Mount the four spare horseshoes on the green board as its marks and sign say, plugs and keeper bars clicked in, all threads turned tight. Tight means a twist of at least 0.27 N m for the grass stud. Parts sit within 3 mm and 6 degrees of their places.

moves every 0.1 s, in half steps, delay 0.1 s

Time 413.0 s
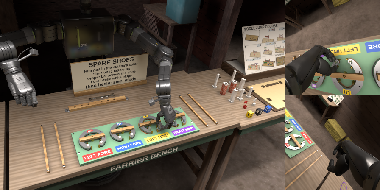C536 R401657433501600500570500429010t517529606i517565608m507543574r490540566l478539559e328631500 L541717480468593521422462551018t515470624i523437625m506436625r490460566l479461560e542658562

L500498510500378500500
L498502510500378500500e473508475
L498510510500380500500
L498510508500406498500
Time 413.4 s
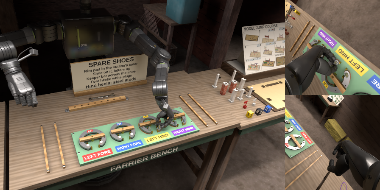C536 R401657433501600500570500429010t517529606i517565608m507543574r490540566l478539559e328631500 L540717480463592490411462475018t515470624i523437625m506436625r490460566l479461560e538660558

L499506506500450500500
L499498504500484500500
hold
L501498502
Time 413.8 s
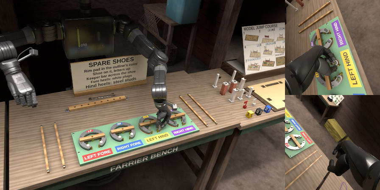C536 R401657433501600500570500429010t517529606i517565608m507543574r490540566l478539559e328631500 L540719480471593476429462440018t515470624i523437625m506436625r490460566l479461560e535662555

hold
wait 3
Lt500495500i500504500m500504500
L499498504
L499498504500502500500i500504500m500504500
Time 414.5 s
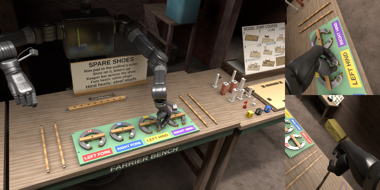C536 R401657433501600500570500428010t517529606i517565608m507543574r490540566l478539559e328631500 L540719480471593476429463440016t515469624i523438625m506437625r490460566l479461560e535662555

L499498504500504500500t500496500i500504500m500505500
L501500502500506500500t500501500i500499500
L501500502500510500500t500501500m500505500
L501500502500518500500m500505500
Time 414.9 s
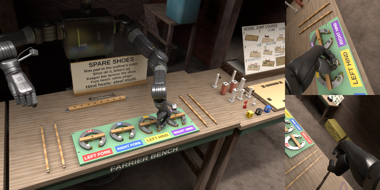C536 R401657433501600500570500429010t517529606i517565608m507543574r490540566l478539559e328631500 L540719480471593477428463442009t515465625i524440626m506443625r490460566l479461560e535662555

L502498500500532500500m500505500
L503498497500564500500t500496499i500501500m500501499
L503498495498598500500t501492498i500503499m500502498r500499498l500499498
L503498495498618501500r500500497l500500497e529486523
